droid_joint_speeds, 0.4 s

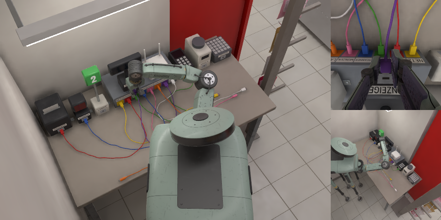R joints 15 108 -67 107 104 -101 66, 581 311 134, 16 10 -98, -51 86 0, 20. Torso joints 572. Base. Camera -577 99 1771, 54 2 -84, 3 -100 -1

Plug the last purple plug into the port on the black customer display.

[-0.09, 0.00, -0.06, -0.18, -0.06, 0.00, -0.11, 1.00, 0.000, 0.000, 0.000, 0.000]
